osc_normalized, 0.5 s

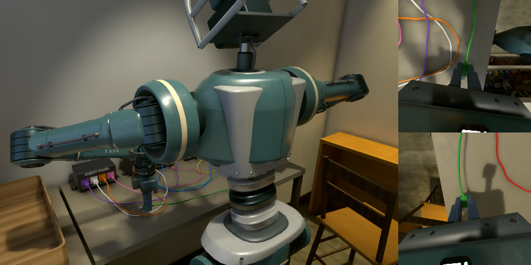R 266 -469 49, -1 -1 -100, 98 21 -1, 14. L 276 164 63, 0 0 -100, -98 22 0, 14. Base. Camera -463 482 609, 77 -54 -34, -58 -82 1

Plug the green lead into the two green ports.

[0.283, 0.060, 0.204, 0.008, 0.005, 0.578, 1.00, 0.321, -0.313, 0.158, -0.005, 0.002, -0.565, 1.00, 0.000, 0.000, 0.000]
